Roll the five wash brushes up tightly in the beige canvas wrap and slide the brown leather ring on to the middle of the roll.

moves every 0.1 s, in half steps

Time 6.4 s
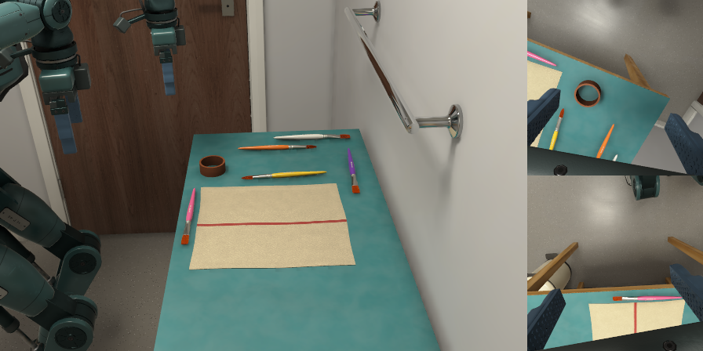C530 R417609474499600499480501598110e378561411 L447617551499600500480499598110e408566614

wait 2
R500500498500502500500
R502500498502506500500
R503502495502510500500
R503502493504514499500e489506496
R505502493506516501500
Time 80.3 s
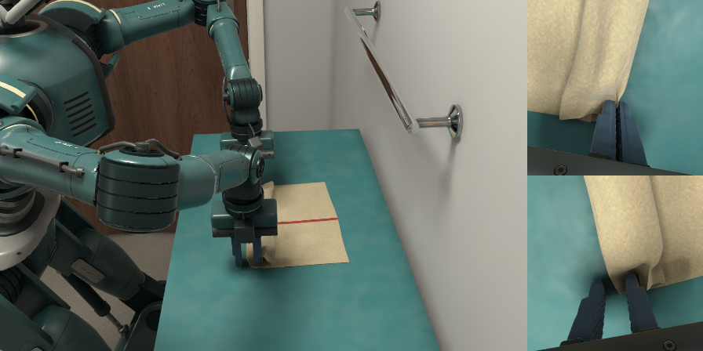C530 R491666456501600508600499501017e467583387 L490667519501600493400501498002e468582588

R504506498 L502510502
hold
hold
R500506500
R502502500 L502506502
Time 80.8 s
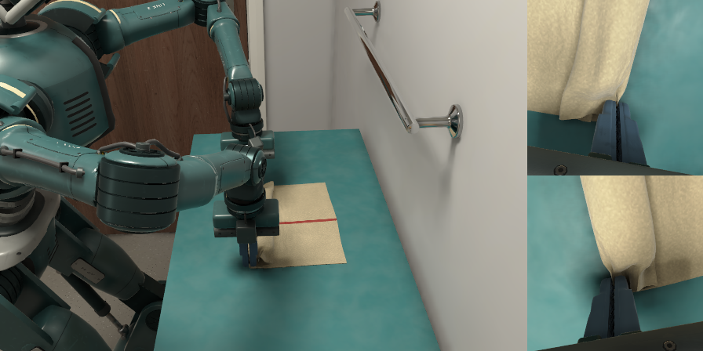C530 R491666456500600508600499502002e467583387 L490667519501600493400500498002e468582588

R508490500 L504494502
R514478500500500504500 L510482502500500504500
R518470498500500510500 L516472502500500512500
R524472498498500516500 L522470502500500518500
R534478500498500520500 L532476502500500520500
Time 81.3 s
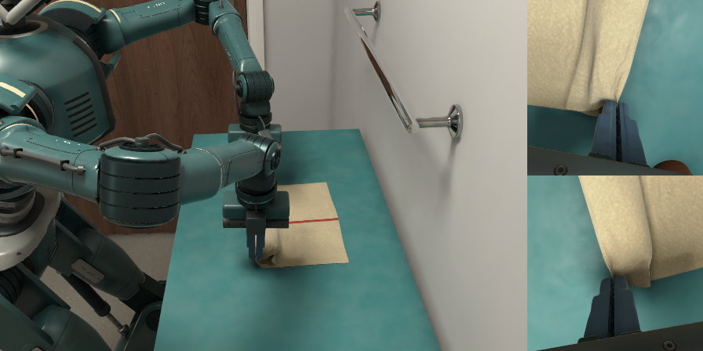C530 R495661456494600507600506501002e467581389 L493662519493600493400493498002e468581587

R540484500500500522500 L540484502500500520500
R542492500500500520500 L542492500500500520500
R546498500500500520500 L544496500500500520500e522512462
R546504500500498520500 L544504502500500520500e524514456
R542510500500500520500 L542510502500500520500
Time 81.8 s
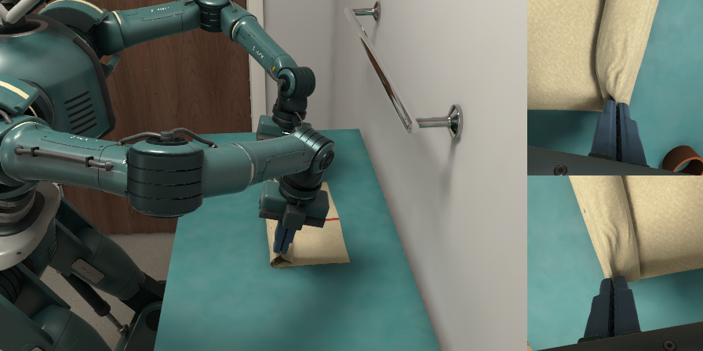C530 R506659457475597507597525502002e473585398 L504660520475597493403475499002e473584579

R534516500500500518500 L536516500500500518500
R528518498498500516500 L528518500500500516500
R522520498498500516500 L520518502500500516500
R514518498500500514500 L514516502500500514500
R506512498
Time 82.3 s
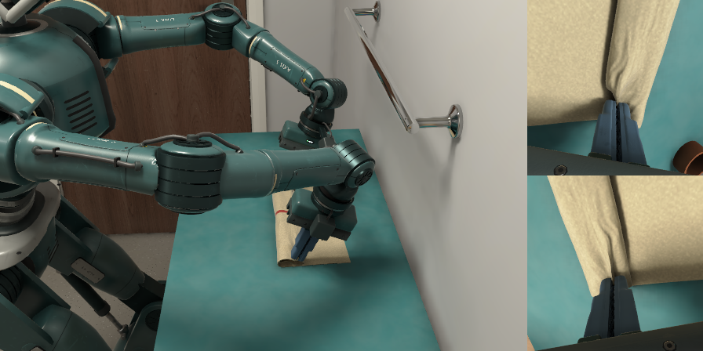C530 R513663457460591507592540502002e478592409 L511664520460591492408460499002e477591569

hold
L500502502
hold
R500500498498500500528 L500502502500500500528
hold
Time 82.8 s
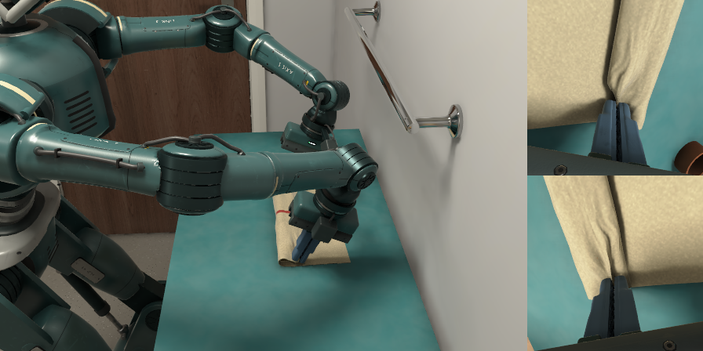C530 R513664457459591507591541502005e478592410 L511665520460591492409460499002e477592568

hold
L500500498
hold
hold
hold
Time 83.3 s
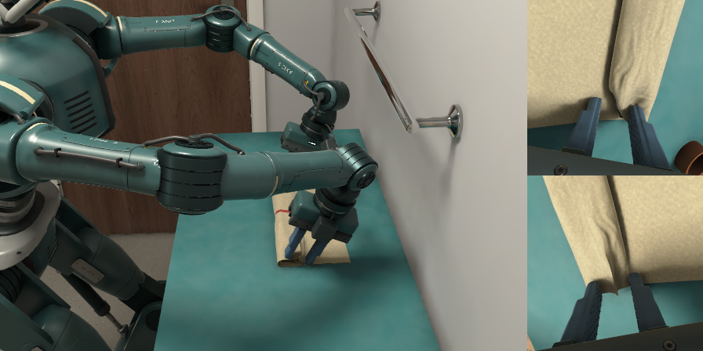C530 R513664457459591506591541502030e478592410 L511665520460591492409460499030e477591568

R504494500500500496500 L502494500500500496500
R508482500498500490500 L506482500502500490500
R516472502498500482500 L516470502502500482500
R530466508500500474500 L528464502500500476500
R548470508500500470500 L546470504500500470500
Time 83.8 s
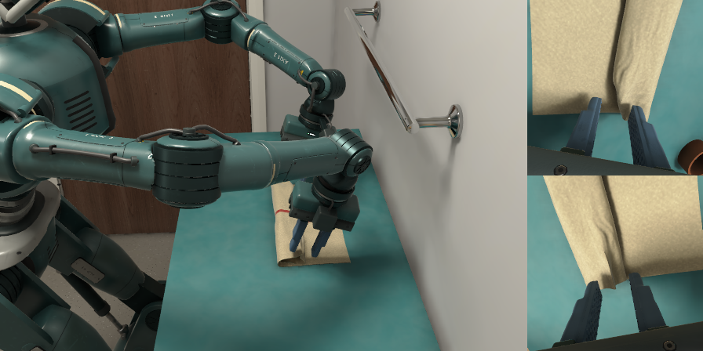C530 R517659457471595506596529501030e477587407 L515659520471595493404471499030e476587572

R562480508500500468500 L562480502500500468500
R572494506500500466500 L574492502500500466500
R580502504500500464500 L582502500500500464500
R562506502500500474500 L562506500502500474500
R530504500 L530504500500500488500
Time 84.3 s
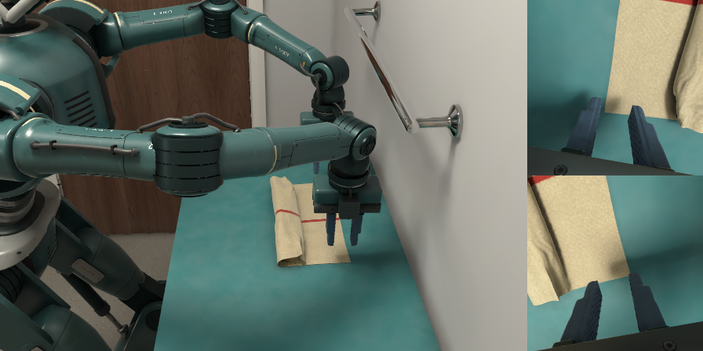C530 R534657459499600506600501502030e478585410 L532658520499600493400498499030e477584570

L508502500500500496500
hold
L498500500
hold
R500506500 L498504500
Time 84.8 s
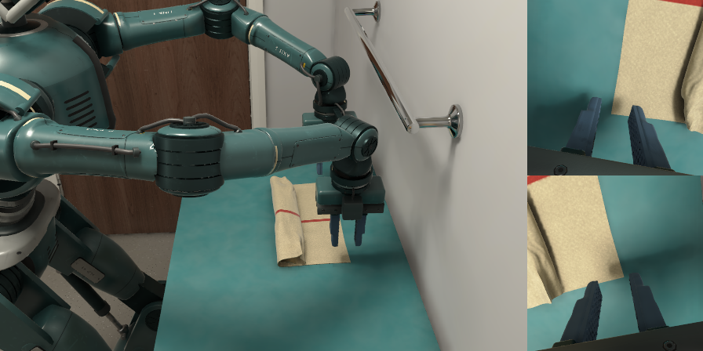C530 R535657459500600506600500502030e478586410 L533658520500600493400500499030e477584570

R500528502502500498500 L494528504
R502548504 L490546508
R502546504e504520508 L490544506
R502530504e504510510 L496528502
R500520500 L498518500
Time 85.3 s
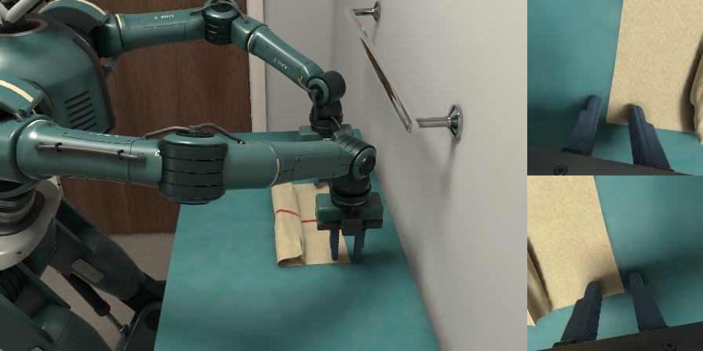C530 R535666460500600507600500502030e478589411 L531666521500600493400500498030e477588571

R500516500 L500516500
hold
hold
R500510500500500500470 L500504500500500502470
R498510500 L500508500
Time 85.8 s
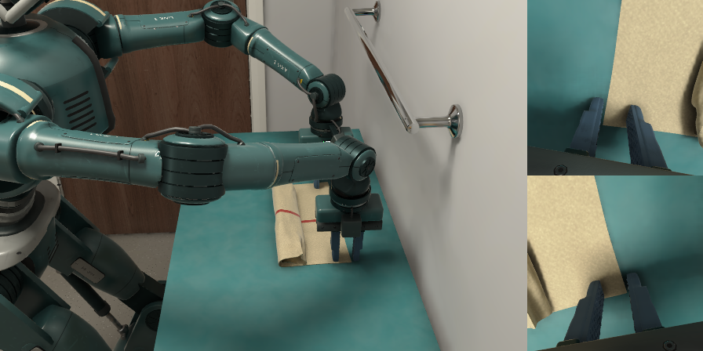C530 R535666460500600507600500502021e478590412 L531667521500600493400500498022e477589571

R498510498 L500510500
R496510498 L498510502
R496510498 L496512502
R494510498 L494512502
R494510498 L494512502e498494504
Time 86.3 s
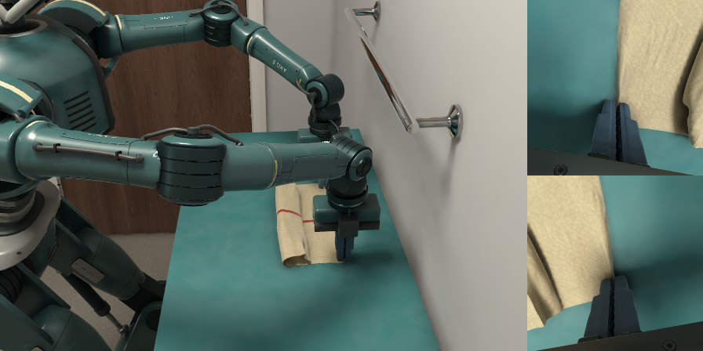C530 R534666460501600507600499502002e478590411 L531667521500600493400500498002e477589571

L494512502e500498500
Le498500502
hold
hold
R492492498 L492492500500500502500
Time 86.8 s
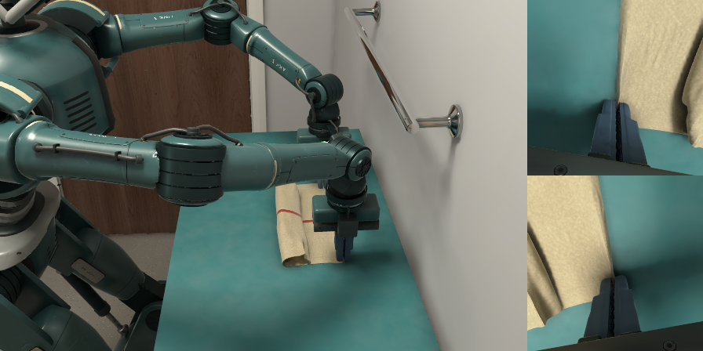C530 R534666460501600507600499502002e478590410 L530667521500600493400500498002e476588571

R486472498 L488474500
R476452498500502494500 L480452500498500494500
R464444498500500486500 L466444498500500486500
R450450498500500480500 L452450496500500480500
R440462496500500476500 L442462496500500476500
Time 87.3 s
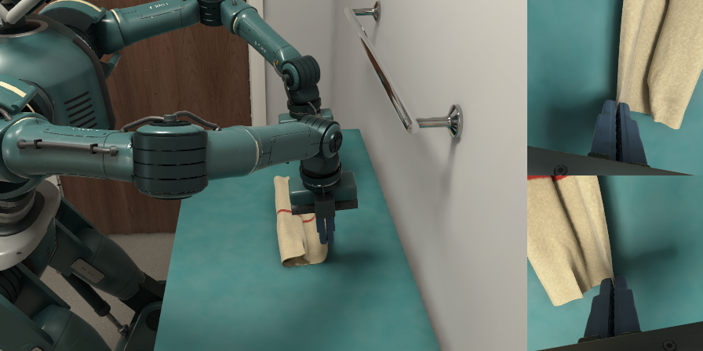C530 R525655459512599507599488501002e474580401 L522656521511599493401511499002e472580580

R436480498502500476500 L438478496500500476500
R434494498502500478500e470470458 L436492496500500476500e476470532
R440508498500500480500 L442508496500500478500
R446516498500500480500 L448516496500500480500
R456522500500500484500 L456522498500500484500
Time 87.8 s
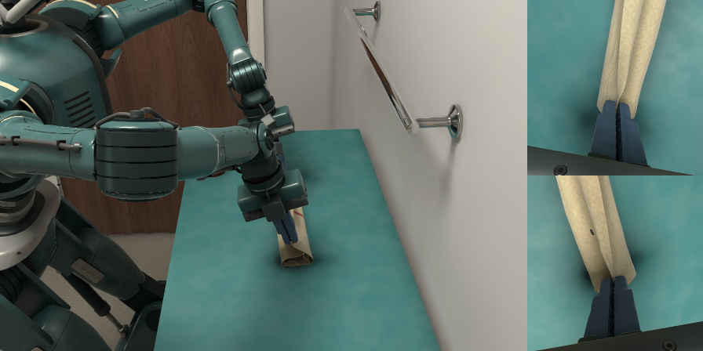C530 R509656458531595508595468501002e467574390 L506656520531595493405531499002e466574588

R462526500500500486500 L464526498500500486500
R472528500500500486500 L472528498500500486500
R480526500500500488500 L480524498500500486500
R490516500500500492500 L488514498
hold
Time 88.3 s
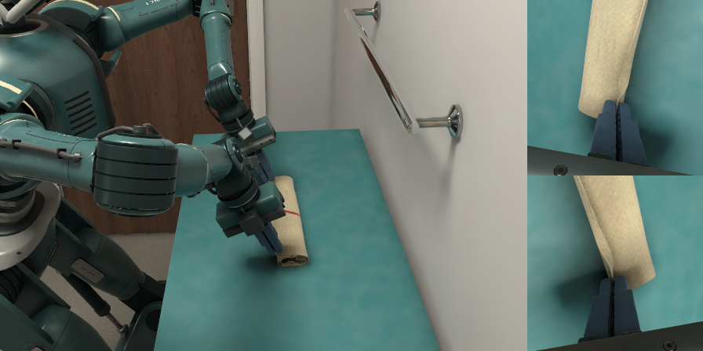C530 R504661458541591508591459501002e466578388 L501661520540591493408540498002e466578590

hold
hold
R500500500
hold
R500500500500500500540 L502500500500500500540
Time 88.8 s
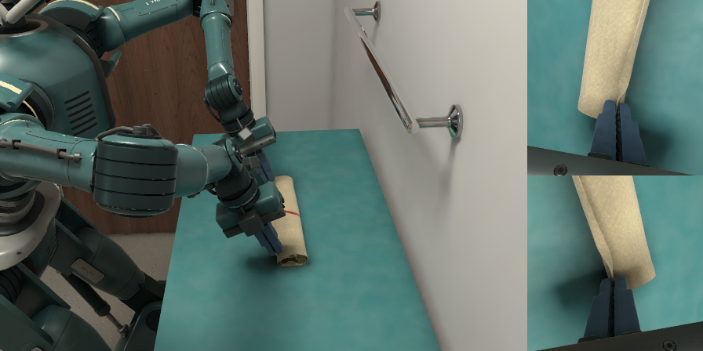C530 R504661458541591508591459501002e466578388 L501661520540591493408540498002e466578590

R500500500500500500540 L502500500500500500540
R500500500500500500540 L500500500500500498540
R500500500500500500540 L500500500500500498540
R500500500500500500540 L498502500500500500540
R500500500500500500540 L500502500500500502540
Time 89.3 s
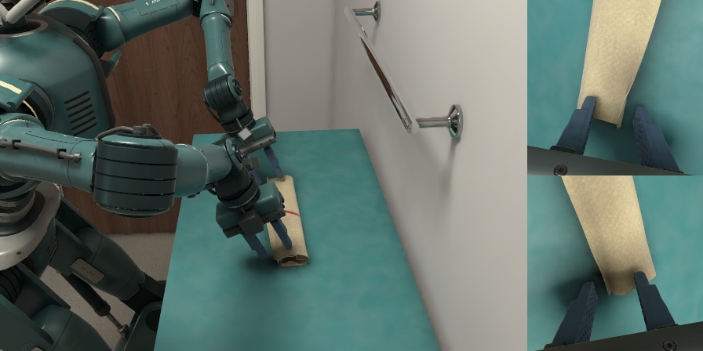C530 R504661458541591508591459501044e466578388 L501662520540591493408540498045e466578590

R500500500500500500540 L500500500500500500540
R500500500500500500537 L500498500500500500533
hold
hold
hold
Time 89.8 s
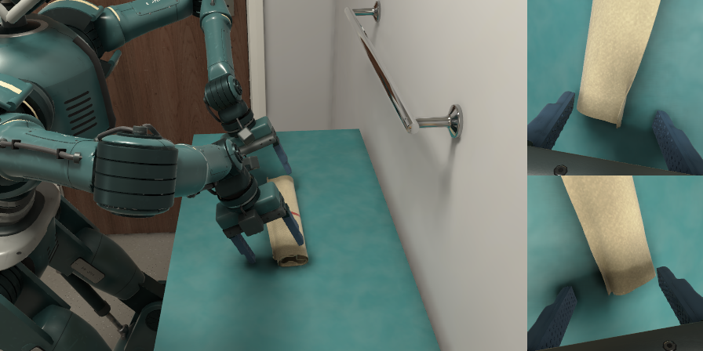C530 R504661458541591508591459501086e466578388 L501661520540591493408540498082e466578590

hold
R498496500 L500496502
R494484500 L496484502e496484500
R496468508500500502500 L494468508496500502500
R500454520504498504500 L492450520486502506500
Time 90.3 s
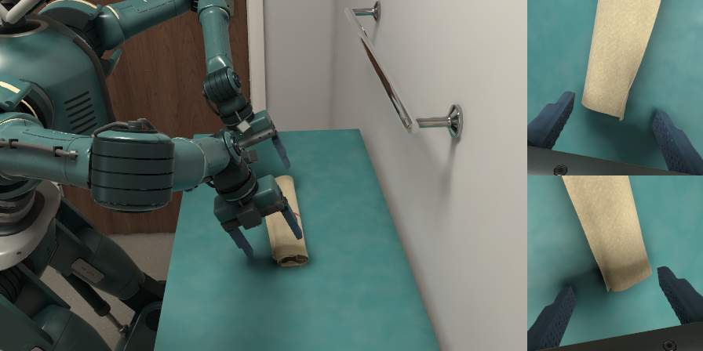C530 R503656459540591508592460501086e466576388 L500657521539592491408539498082e465575591

R504454544508498510500 L480454540470504512500
R506472572510498516500e524482542 L452480556456508518500
R508490594512498520500e538496564 L430504566450508520500
R508502602514496522500e540512570 L420514566448508522500e340568602
R508506602514496522500 L420514566448508522500
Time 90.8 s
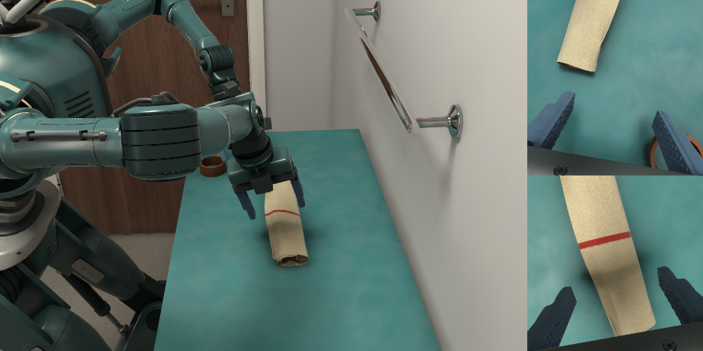C530 R505652479524595518597475500086e472574399 L485654535522585452403520491082e434583617

R508508602514496520500 L418514568448508520500
R508506602514498520500 L418512570448508520500
R508508602514498520500 L416512570446508522500
R510508602514496520500 L434506556454508518500
R508508600514496520500 L466502528476506508500
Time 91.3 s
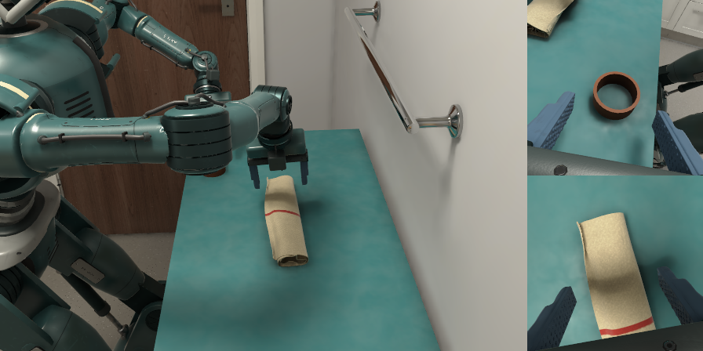C530 R507654507505595530600494501086e480583419 L466656551507558419400501491082e401593624

R508506580512498518500
R504502544
hold
L500500500500500500500
L500500500
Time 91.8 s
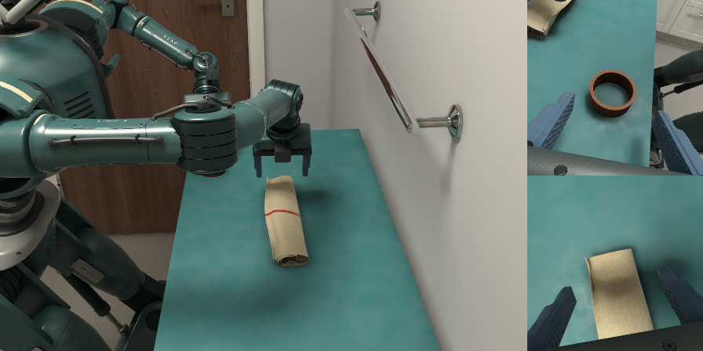C530 R507654515499594534600500501086e481588428 L466656551506558419400500492082e400593624

hold
hold
R496518502 L502510482
R494536506 L504522466
R494542508502500500500 L506528456498500500500
R496534508 L506528460
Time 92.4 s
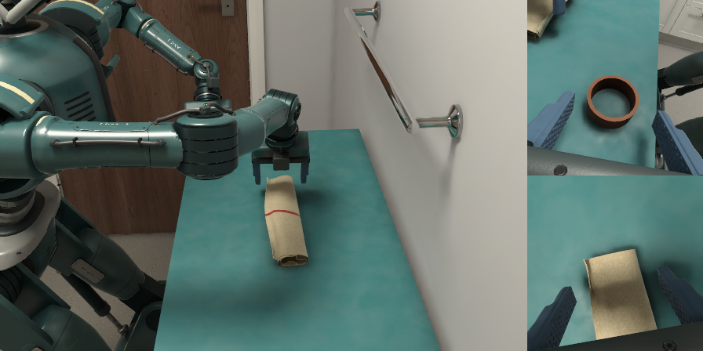C530 R507660516500594534600500502086e481591429 L467659546506558418400500492082e406592624

R498528506 L504524466
R500522504 L504518474
R500518502 L502516480
R498518502 L502514482
L500508490
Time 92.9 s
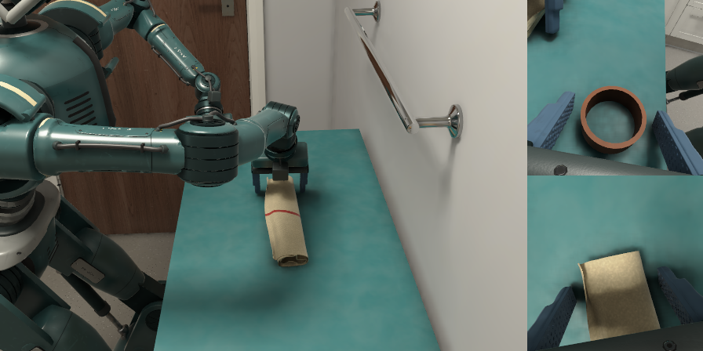C530 R506666517500594535600500501086e481594430 L468665539507557418400500492082e414593623

L500504496
hold
hold
R500500500500500500460 L500500500500500500473
R500500500500500500460
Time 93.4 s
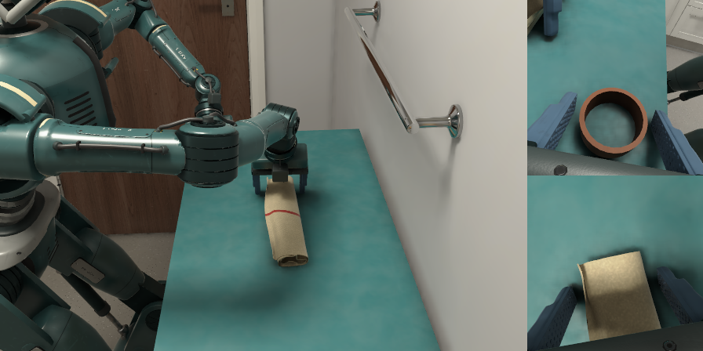C530 R506666517500594535600500501080e481595430 L467665538506557418400500492074e415593623

R500500500500500500460
R500500500500500500460
R500500500500500500460
R500500500500500500460
R500500500500500500490
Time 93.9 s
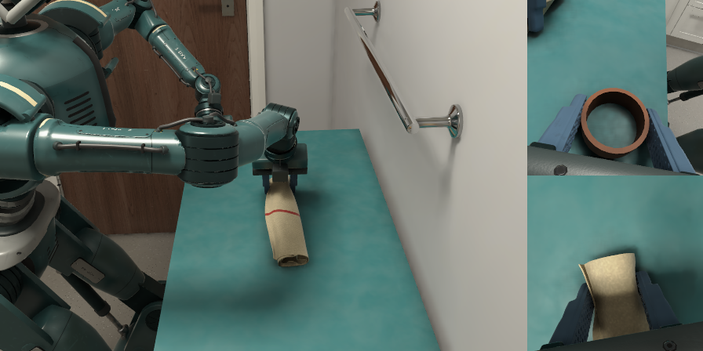C530 R506666517500594535600500501039e481595430 L467665538506557418400500492059e415593623

R500500500500500500490
R500500500500500500490
R500500500500500500490
R500500500500500500490
R500500500500500500490
